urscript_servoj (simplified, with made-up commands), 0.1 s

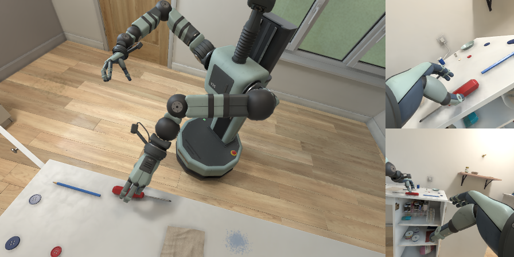R joints 144 60 26 105 -13 -19 -30, 549 -181 853, 11 79 -60, 88 20 43, 81, tips 13 -10 103, 18 89 104, 3 90 105, -11 90 102. L joints 127 20 48 76 61 18 11, 694 246 814, 46 -1 -89, -65 -68 -33, 47, tips 13 -10 105, 20 -69 106, 5 -69 105, -8 -34 55. Torso joints 432. Camera 716 444 1333, -46 -43 -78, -80 57 17
right: servoj([2.5119, 1.0424, 0.4615, 1.8381, -0.2208, -0.3292, -0.5170])
right: rq_move(0)
right: set_thumb([0.013, -0.010, 0.103])
right: set_index([0.018, 0.089, 0.104])
right: set_middle([0.003, 0.090, 0.105])
right: set_ring([-0.011, 0.090, 0.102])
left: servoj([2.2202, 0.3415, 0.8463, 1.3233, 1.0711, 0.3228, 0.2004])
left: rq_move(108)
left: set_thumb([0.013, -0.010, 0.105])
left: set_index([0.020, -0.069, 0.106])
left: set_middle([0.005, -0.069, 0.105])
left: set_ring([-0.008, -0.034, 0.055])
set_torso([0.432])

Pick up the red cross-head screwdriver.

left: servoj([2.2069, 0.3434, 0.8419, 1.3301, 1.0637, 0.3312, 0.2088])
left: rq_move(134)
left: set_thumb([0.013, -0.018, 0.104])
left: set_index([0.020, -0.065, 0.105])
left: set_middle([0.005, -0.064, 0.104])
